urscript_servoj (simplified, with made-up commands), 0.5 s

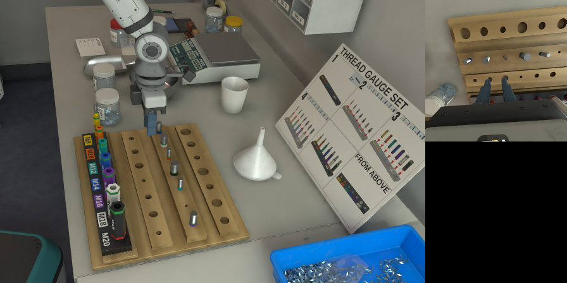R joints -10 38 109 0 33 -12, 560 89 117, -1 0 -100, 37 -93 -1, 24. Torso joints 518. Base. Camera 694 -756 782, 2 77 -63, 99 6 10
servoj([-0.1737, 0.6661, 1.9020, 0.0077, 0.5798, -0.2114])
rq_move(200)
set_torso([0.518])
set_base([0.000, 0.000, 0.0000])

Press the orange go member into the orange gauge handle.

servoj([-0.1391, 0.7999, 1.7311, 0.0035, 0.6104, -0.2430])
set_base([0.000, 0.000, 0.0001])
